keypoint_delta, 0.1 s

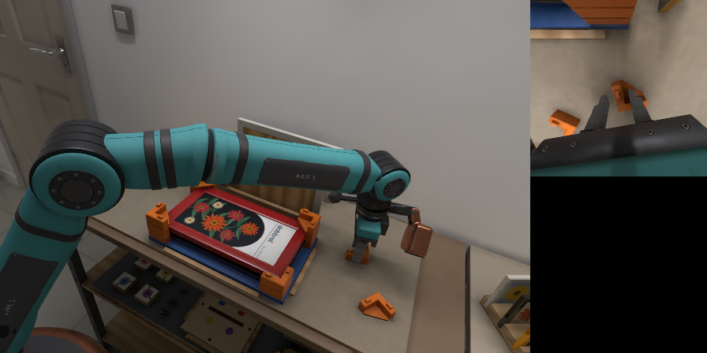R 273 599 565, 0 100 0, 24 0 97, 36. Camera 645, 4 57 82, 100 -8 0

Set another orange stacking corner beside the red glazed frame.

R500512500
